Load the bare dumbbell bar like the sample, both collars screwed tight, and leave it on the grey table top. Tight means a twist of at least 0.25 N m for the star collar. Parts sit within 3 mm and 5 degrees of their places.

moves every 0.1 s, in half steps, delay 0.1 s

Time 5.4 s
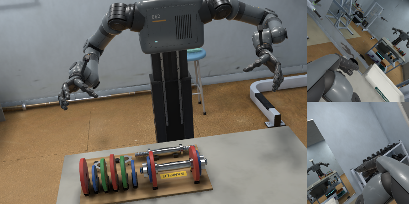C528 R418656565557530424427477436096t517487622i529606623m506607625r482607621e411656706 L587653575435532431424474560096t517513622i529394623m506393625r482393621e623639708

Rm500456486r504458495
Ri500499500m500445464r505437468
Rm500460458r503450449
Rm500483470r501479455
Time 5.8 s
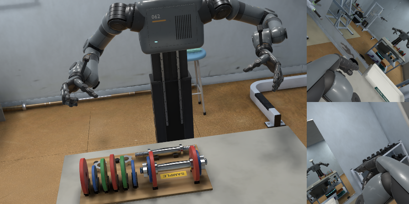C528 R418656565557530424427477436075t517487622i529605624m506553599r487550602e411656706 L587653575435532432424474560096t517513622i529394623m506393625r482393621e623639708

hold
Rm500499494r500500492
Rm500500496
Rm500500497r500500499 L498498499499500502500
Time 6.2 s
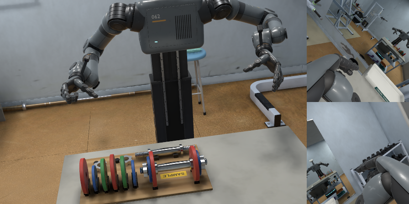C528 R418656565557530424427477436071t517487622i529605624m506544577r487540567e411656706 L587653575435532432424474560096t517513622i529394623m506393625r482393621e623639708

L488496496498500510500
L473490490496502527500e502508490
L457480484492502546500e505508482
L446470479490504564500e503514475
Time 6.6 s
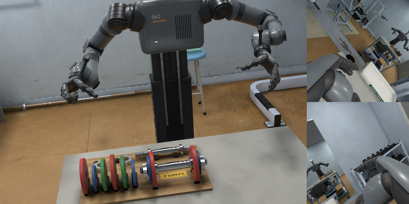C528 R418656565557530424427477436071t517487622i529605624m506544575r487540567e411656706 L583651573430521431429466561096t517513622i529394623m506393625r482393621e623640706

L440462477488504580500e502520470
L441456476490502594500e503522461
L446454476496502607500e502524455
L457456474499504616500
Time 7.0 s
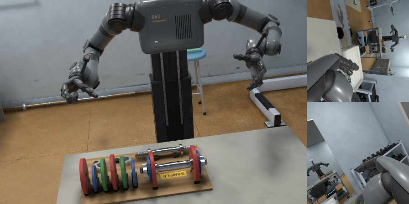C528 R418656565557530424427477436071t517487622i529605624m506544575r487540567e411656706 L570640568432471433462436567096t517513622i529394623m506393625r482393621e624644700

L471466472503504624500
L486482468509502626500
L496500468515500625500e490530444
L502520470517498622500e491524443
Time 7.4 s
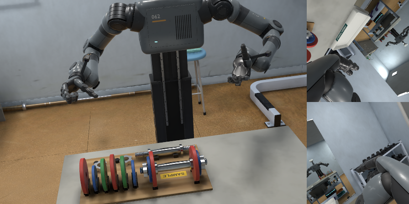C528 R418656565557530424427477436071t517487622i529605624m506544575r487540567e411656706 L567633562480429432530430565096t517513622i529394623m506393625r482393621e625648688

L509542470518494613500e497512442
L511556474518492606500e496508443
L511566478519490594500e497504449
L510572485518488581500e496500453
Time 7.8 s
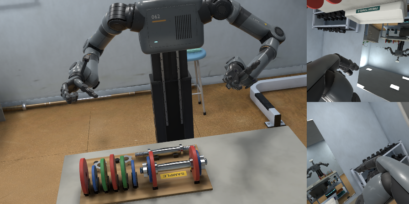C528 R418656565557530424427477436071t517487622i529605624m506544575r487540567e411656706 L570643555538446425573467560096t517513622i529394623m506393625r482393621e624652675

L509568491516486568500e497498459
L508560496512486552500e497498466
L506548499508488540500e497500473
L506536499508492527500e498498482
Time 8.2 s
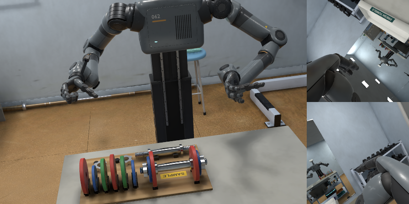C528 R418656565557530424427477436071t517487622i529605624m506544575r487540567e411656706 L573658553564478426575497566096t517513622i529394623m506393625r482393621e623652666

L504520501504496515500e500496490
Le501498496
hold
hold
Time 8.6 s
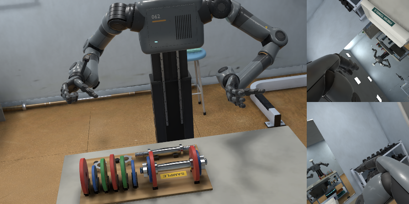C528 R418656565557530424427477436071t517487622i529605624m506544575r487540567e411656706 L574662554568486428573503568096t517513622i529394623m506393625r482393621e623651664

L500498500500500500500
hold
R497502498500500503500
R491510491501502508500
R484520481504504515500e497510480
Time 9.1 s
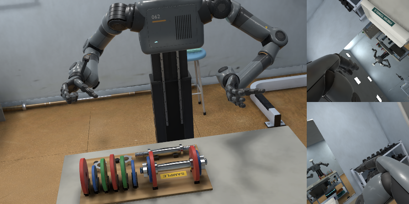C528 R418656565557531424427477436071t517487622i529605624m506544575r487540567e410656706 L574662554568487428573503568096t517513622i529394623m506393625r482393621e623652664

R476530471509504521500e494516471
R473538466512502528500e491518464
R473546462516498533500e489518460
R476548461517496534500e489516456
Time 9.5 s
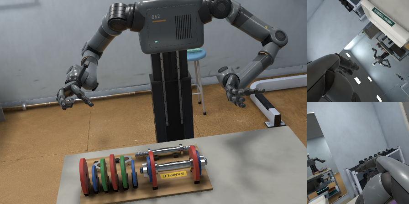C528 R413662559550543425430469436071t517487622i529605624m506544575r487540567e409659700 L574662554568487428573502568096t517513622i529394623m506393625r482393621e623652664

R483546466519494533500e491514457
R486542471518492530500e490514461
R492534477514492525500e493512468
R496524485511492520500e494508477
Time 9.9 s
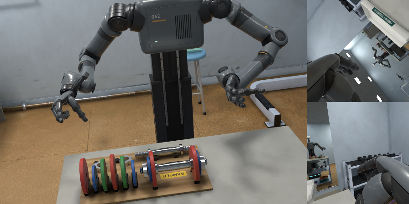C528 R409673552541563434441463429071t517487622i529605624m506544575r487540567e407662691 L574662554568487428573502568096t517513622i529394623m506393625r482393621e623651664

R499514492e498502486
R500504497502498504500e499500494
hold
hold
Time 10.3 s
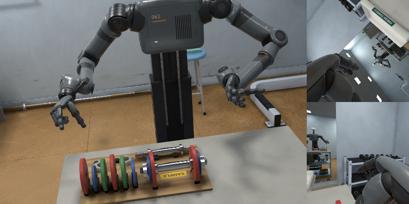C528 R408676550537569438447461425071t517487622i529605624m506544575r487540567e406663687 L574662553568486428573502568096t517513622i529394623m506393625r482393621e623651664

hold
R501500496504498505500t500503501i499492502 L486504502503498507500t500497501i500503501m500503500r500503500
R504498491508492513500t500508502i499486502 L471510506504498515500t500492502i499508501m500509500r501509500
R507498480513484524500t500512502i499485501 L450518511506496526500t500489501i499511501m500512500r501512500
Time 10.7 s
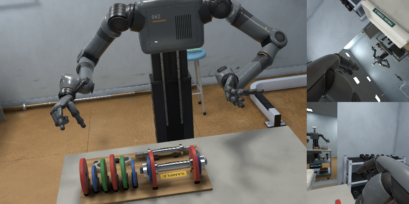C528 R408676549536571440449461423067t517489622i528600625m506544575r487540567e405662687 L572663554569490428573504569096t517511622i529396624m506395625r482395621e622652664

R510500473517478532500t500511501i499489500 L434524514508496537500t500489501i499512500m500512500r501512500
R512500469522472535500t500511500i499490500 L420528517509494546500t500489500i499511500m500512500r501512500
R512500469521466537500t500509500i499489500 L416530519511492547500t500489500i499511500m500512500r501512500e430560488
R512500469519464535500t500510500i499490500 L412532521511492550500t500489500i499512500m500512500r501512500
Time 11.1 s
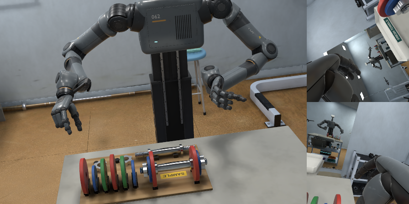C528 R410676544527586456473463411044t517504624i527584625m506544575r487540567e392650678 L558669557571514431566520572069t517497624i527412625m506411625r484411621e612664662

R512500469517462534500t500510500i499489500 L412532521511492550500t500489500i499509500m500506500r500505500
R514498470514458532500t500509500i499487500 L412534521513492548500t500497500m500505500r500505500
R515498472513456531500t500508500i500493500 L410534520513492548500t500498500m500504500
R512500472509456529500t500508499i500494499 L410534520511490550500t500497500i500501500m500503500r500503500e418534501
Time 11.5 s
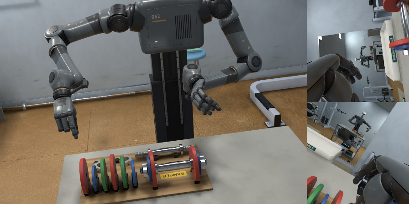C528 R413677538514595473509471405025t517515624i525569625m506544575r487540567e381625662 L538677562564545438551535578049t517487624i526422625m506421625r485421621e595675661

R505498472506454526500t500510499 L410534520513490548500t500498500i500503500m500501500e420526502
R504498473504454525500t500501499i500496499 L410536520513490548500t500491499i500506499m500502499e419522507
R508498474501452523500t500508499i499488497m500500498r500500498 L409536522513490548500t500498500i500501500m500501500e419518511
R513506482498448520500t500502500i500500501m500500499r500499500 L406538522514488546500i500498500e420512512
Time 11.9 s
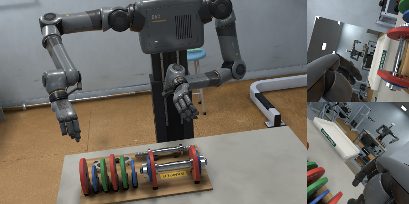C528 R414676532502598479545480413015t517522623i525564624m506544575r487540567e382608647 L518686566548570447530543585040t517481624i526427624m506424624r485422621e577681662

R512510486495448518500t500503501r500500501 L407538520514488546500t500503500m500499500
R507516493493448517500t500501500i500502500r500500501 L412540521515488545500i500498500
R504522498488448516500t500502500i500502500m500500501 L417546520515488545500
R503524500485448514500 L436554514514488542500e471498499
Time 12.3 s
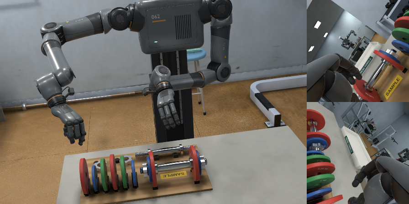C528 R415679529498597475576485437010t517526623i525562624m506544574r487540567e384616641 L498696571525588459508540591044t517483624i526423625m506423624r485423621e560683665

R502526501485448511500 L459560510515490538500e495498494
R502524501483450510500 L482552505512492528500e503500502
R502522501481456509500 L496538499506494519500
R499516502485468507500 L503520500503498510500
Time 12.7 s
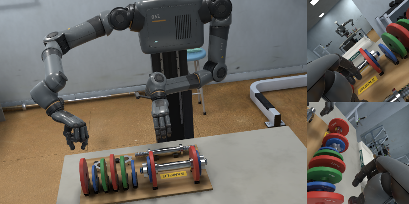C528 R416684529501593463595487470010t517527623i525565625m506544575r487540567e386626638 L489708573505595469492532594044t517484624i526423625m506423624r485423621e556683665

R498510503490478503500
R498504503 L499498502
hold
hold
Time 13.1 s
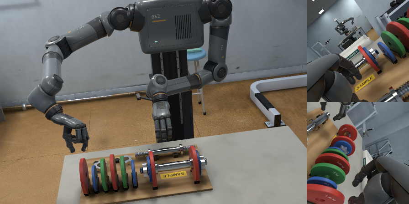C528 R416686529505591458598488484010t517527623i525565625m506544575r487540567e387630637 L489709573503595469491531595044t517484624i526423625m506423624r485423621e556683666

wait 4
L503500500
hold
hold
hold
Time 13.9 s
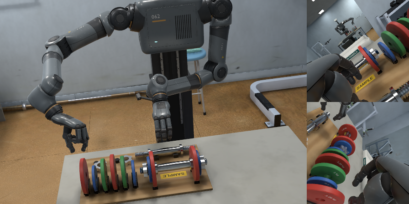C528 R416686529504591458598488484010t517527623i525565625m506544575r487540567e387630637 L490709573503595469491531595044t517484624i526423625m506423624r485423621e557683666

R501508498 L502508501503500500500
R502516497 L502518501506500499500
R503528495500498500500 L504530501509498501500
R503536495 L506538499513498502500
R505540496 L507542497513498502500
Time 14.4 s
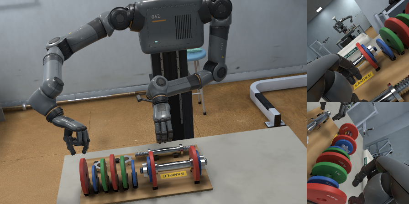C528 R416690528505591458598488484010t517527623i525565625m506544575r487540567e388632636 L490713573503596473490527596044t517484624i526423625m506423624r485423621e556683666

R504538498 L506542499512500501500e509500487
R501534498 L506542502509500501500e519500477
R500528500 L504538501506500502500e515498482
R502520501 L503532500
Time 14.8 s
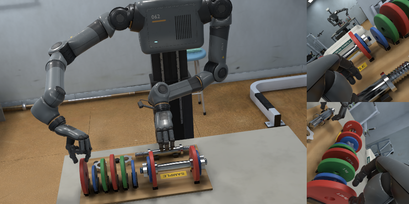C528 R416698528505591458598488485010t517527623i525565625m506544575r487540567e391636634 L491722573502598482489519598044t517484624i526423625m506423624r485423621e557683664

R500512500 L499526502
L499520502
R499500502 L500512500
R502500501 L500506500
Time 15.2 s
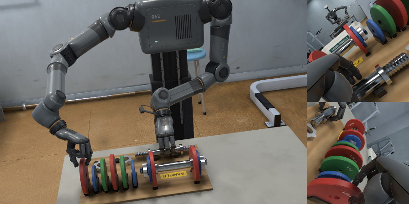C528 R416701528505591458598488484010t517527623i525565625m506544575r487540567e391638634 L491728573501599483489517598044t517484624i526423625m506423624r485423621e558683663

hold
hold
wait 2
Rt500502500i500497500 Lt500497500i500503500m500502500r500503500
Rt500504500i500495500 Lt500495500i500505500m500504500r500505500
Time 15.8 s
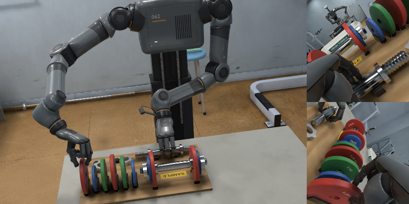C528 R417701528505591458598488484010t517527623i525565625m506544575r487540567e391638634 L491729573501598483489517598044t517484624i526423625m506423624r485423621e558683663

R500500500i500495500 Lt500495500m500504500r500505500
Rt500503500i500495500 Lt500496500i500505500m500504500r500505500
Rt500503500i500495500 Lt500496500i500505500m500504500r500505500
Rt500503501i500499500 Lt500496500i500505500m500504500r500505500
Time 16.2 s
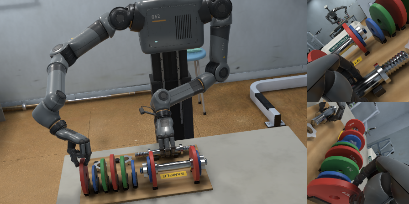C528 R417701528505591458598488484004t517531623i525560625m506544575r487540567e391638634 L491729573501598483489517598034t517479624i526428625m506427624r485428621e558683663

Rt499500500i500497499 Lt500496500i500505500m500504500r500501500
Rt501510497i499487495m500500498r500500498 Lt500501500i500505500m500504500
Rt502521492i498476489m500500497r500500497 Li500500499m500504501r500500499
Rt504528488i498472485m500500497r500500497 Lt500494499i500504499m500501500r500502499
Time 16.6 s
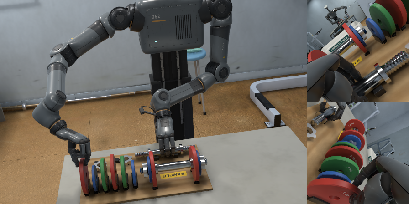C528 R417701528505591458598488484002t517532624i524557625m506544575r487540566e391638634 L491729573501598483489517598028t517477624i525433625m506432624r485429622e558683663

Rm500500497r500500497 Lt501481496i499509498m500502499r500503499
Rt505528488i498472485m500500497r500500497 Lt502472491i499515496m500505497r500504499
Rm500500497r500500497 Lt503470489i499516494m500507497r500505499
Rm500500497r500500497 Lt503471490i499518494m500508497
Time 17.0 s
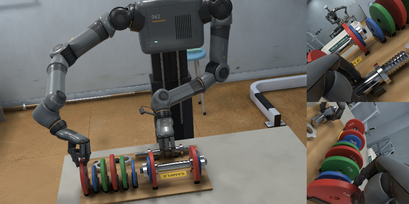C528 R417701528505591458598488484000t516534623i524556625m506544570r487540562e391638634 L491729573501598483489517598024t517474623i525434625m506433624r485429621e558683663

Lm500509497
Rm500500497r500501497 Lt504472490
R499500502 Lr500505499
Rm500500497
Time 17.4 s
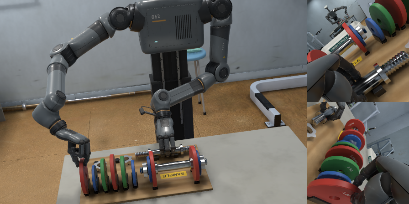C528 R417701528505591458598488484000t516534623i524556625m506544567r487540559e391638634 L491729573501598483489517598023t516473623i525434625m506433624r485429621e558683663

Rr500501499
R500496500 L502496501
R500486500 L502490501
R500468503 L508474503
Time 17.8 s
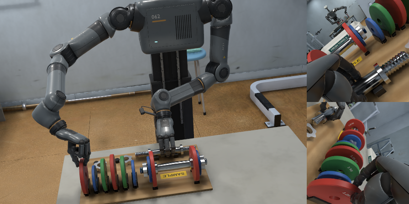C528 R416701528505591458598488484000t516534623i524556625m506544564r487542557e391638634 L492729573501598483490517598024t516473623i525434625m506433624r485430621e558683663

R501448506 L517458504
R502432526 L530444506e526500501
R503428558e464444548 L548436512e550498491
R503444593e458432573 L568446514e556500510
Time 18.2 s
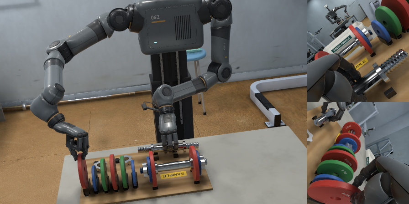C528 R416693530505591458598488484000t516534623i524556625m506544564r487542557e389634637 L496722573501599483489517598024t517474623i525434625m506433625r486432621e561683664

R507464615e462422588 L582466516496500499500e557502533
R516484619t509527488m500501499r500501499e473422584 L592484516
R527486607e482416571 L594486515
R557488582e494426540 L601488513498498499500
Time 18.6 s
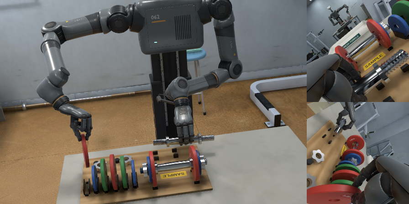C528 R418688553504591458598488484000t514534623i524555625m506545564r486543556e381619654 L513717576501598481489519598024t517474623i525434625m506433625r486432621e575683669

R592490557e500444510 L606490513
R615492535e506452475 L604488512496500499500
R622496525e508454457 L598490513
R611494519e508474457 L587490512
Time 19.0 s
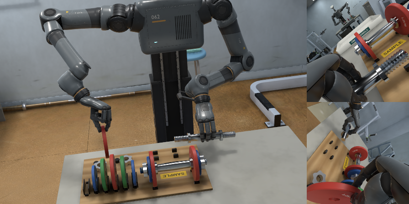C528 R438689563504591458598488485000t516534623i524556625m506545563r486543556e380605658 L535716578502598480489520597024t517474623i525434625m506433625r486432621e590679678

R597494519e504506471 L572490512498500499500
R589492516e498548486 L562488512t505471490m500509496
R596492516e498614499 L568488511497500498500e521482515
R617492519e513656499 L586490514e549460535
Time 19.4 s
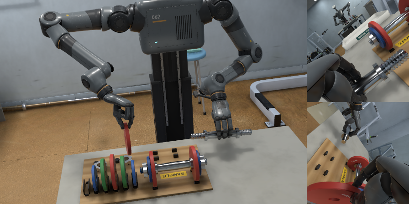C528 R458689566504591459598489485000t516534623i524556625m506545563r486543556e381607651 L551716580502598479490521597024t517474623i525434625m506433625r486432621e601673686

R631490519e536664484 L601490517e560444537
R640488520e557650467 L607490514497500500500e555438536
R642492521e573632456 L604492515497498500500e546444535
R639492522t508529487 L594492515e537448531
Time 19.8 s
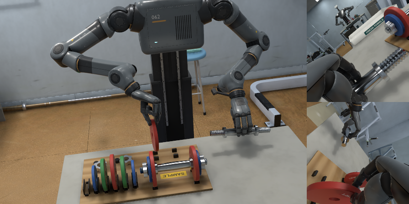C528 R486690570504591459598489484000t516534623i524556625m506545563r486543556e388641648 L572716582502597477490523597024t518474624i525434625m506433624r486433620e612663694

R635492524 L583494514497500498500e530452526
R632492524497498498500 L572496512e525460517
R632492524 L566496510e519466511
R632494524 L559498510e516472509
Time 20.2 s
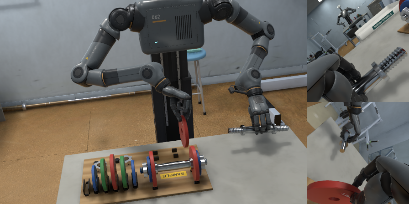C528 R515691574504591458598489485000t516534623i524556625m506545563r486543556e408663637 L590716584502597476490524596024t518474624i525434625m506433624r486433620e618653700

R626496523 L550498508e511478505
R615504520 L533496509e508484503
R599510519 L517492507e505488503
R582518516 L505490506e502494497
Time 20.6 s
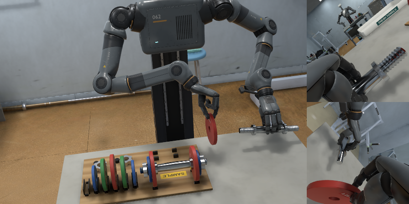C528 R542693577504591458598489485000t517534623i524556625m506545563r486543556e432672629 L599717585502597476490524596024t518474624i525434625m506433624r486433620e621649702

R571522513 Le502496497
R565522512
R556518510 Lt502471490m500509496r500501500
R540510509e533498494
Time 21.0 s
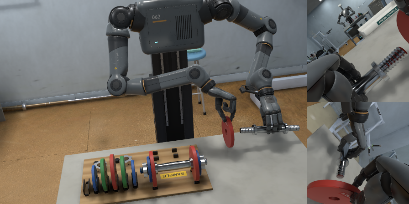C528 R558700579504591458598489485000t517534623i524556625m506545563r486543556e447675628 L600717585502597476490524596024t518474624i525434625m506433624r486433620e621648702

R521504508e517494490
hold
hold
hold
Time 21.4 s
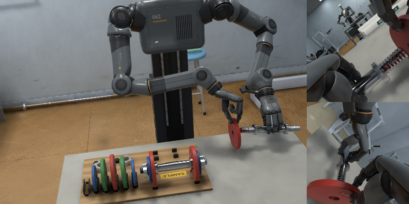C528 R563702580504591458598488485000t517534623i524556625m506545563r486543556e452674626 L600717585502597476490524596024t517474624i525434625m506433624r486433621e621648702

hold
R503488507500502503500
R507484507498502506500 L498490503
R515480510498504510500
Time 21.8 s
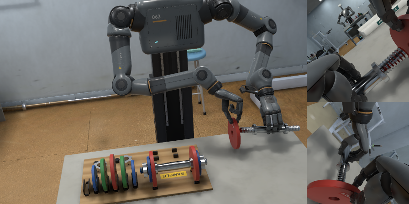C528 R563702580503591458598490484000t517534623i524556625m506545563r486543556e453674626 L600717585502597476490524596024t517474624i525434625m506433624r486433621e621648702

R519480511498506513500
R519482511498504510500
R518484510498502506500 L499490504
R514488508499502504500 L497490505
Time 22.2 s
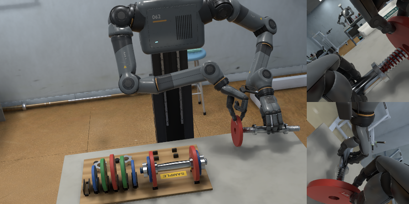C528 R567700581495590457598497482000t517534623i524556625m506545563r486543556e460673624 L600717585502597476490524596024t517474624i525434625m506433624r486433621e621648702

R515490506
R518494505
R521492508
R526494508 L498490503
